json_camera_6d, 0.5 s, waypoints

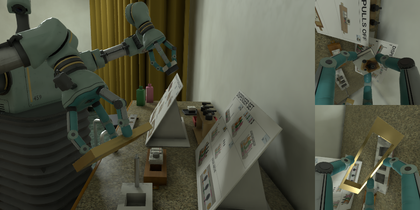R -87 67 460, 54 84 -12, -70 52 49, 65, tips 0 -39 147, 32 27 149, -32 27 149. L 44 -161 938, 53 85 1, 79 -49 37, 46, tips 0 27 145, 29 -16 146, -29 -16 146. Base. Camera 430, 1 -97 -25
{"right": {"position": [-0.087, 0.067, 0.460], "rotation": [-0.473, 0.178, -0.863, -0.700, 0.519, 0.490], "gripper": 0.065, "thumb": [0.000, -0.039, 0.147], "index": [0.032, 0.027, 0.149], "middle": [-0.032, 0.027, 0.149]}, "left": {"position": [0.044, -0.161, 0.938], "rotation": [-0.323, 0.189, 0.927, 0.786, -0.492, 0.374], "gripper": 0.046, "thumb": [0.000, 0.027, 0.145], "index": [0.029, -0.016, 0.146], "middle": [-0.029, -0.016, 0.146]}, "base": [0.000, 0.000, 0.000]}

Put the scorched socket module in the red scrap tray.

{"right": {"position": [-0.087, 0.067, 0.461], "rotation": [-0.473, 0.178, -0.863, -0.700, 0.519, 0.491], "gripper": 0.050, "thumb": [0.000, -0.009, 0.137], "index": [0.024, 0.010, 0.146], "middle": [-0.024, 0.010, 0.146]}, "left": {"position": [0.073, -0.200, 1.032], "rotation": [-0.715, 0.451, 0.534, 0.376, -0.397, 0.838], "gripper": 0.031, "thumb": [0.000, 0.019, 0.142], "index": [0.010, -0.011, 0.140], "middle": [-0.010, -0.011, 0.140]}, "base": [0.000, 0.000, -0.001]}
